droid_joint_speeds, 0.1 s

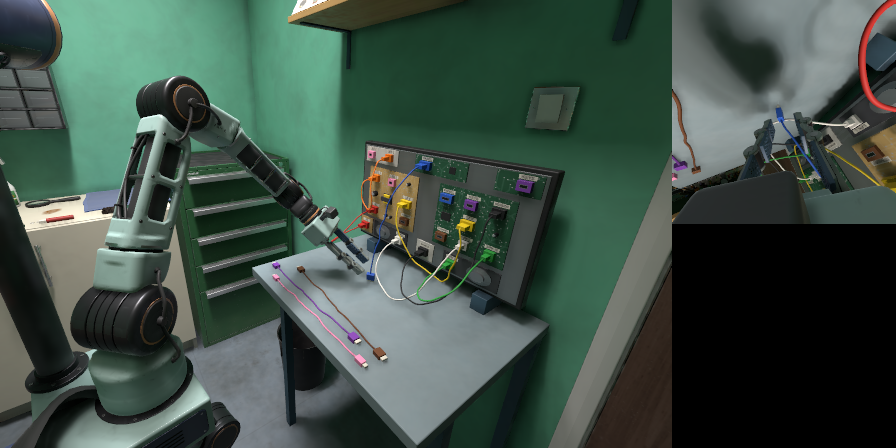R joints -37 25 -21 111 -56 42 -48, 582 -4 60, 46 -56 -69, 88 42 25, 37. Torso joints 146. Base. Camera -14 -516 488, 65 67 -37, 72 -69 2

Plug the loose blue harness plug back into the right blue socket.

[0.01, 0.03, -0.01, 0.01, -0.02, -0.04, 0.03, 0.73, 0.000, 0.000, 0.000, 0.00]
